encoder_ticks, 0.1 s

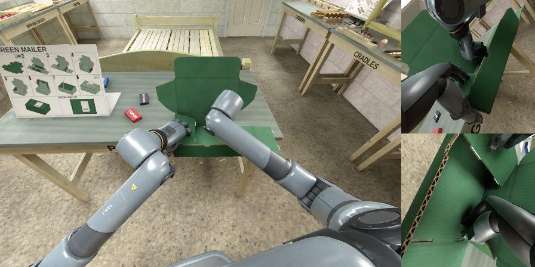R joints 20 34 -28 115 18 -94 -20, 551 -238 802, 11 -61 -78, 67 63 -40, 0, tips 17 34 124, 24 50 124, 6 48 121, -13 47 118. L joints 20 22 -46 125 8 -70 10, 499 -37 847, 37 -3 -93, -60 76 -26, 84, tips 17 2 124, 28 -97 124, 6 -99 124, -17 -97 121. Torso joints 551. Base. Head -15 48. Camera 122 -19 1304, 65 -17 -74, -26 -97 0
2278,2435,1735,3358,2249,978,1821,0,17,34,124,24,50,124,6,48,121,-13,47,118,2274,2302,1523,3476,2144,1253,2159,84,17,2,124,28,-97,124,6,-99,124,-17,-97,121,551,0,0,2048,1878,2595

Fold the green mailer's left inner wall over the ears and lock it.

2282,2432,1722,3330,2254,971,1821,0,21,67,110,23,36,117,6,47,121,-13,49,119,2273,2354,1572,3480,2310,1330,2067,85,17,3,124,28,-99,124,6,-98,125,-17,-97,121,550,0,0,2048,1879,2595
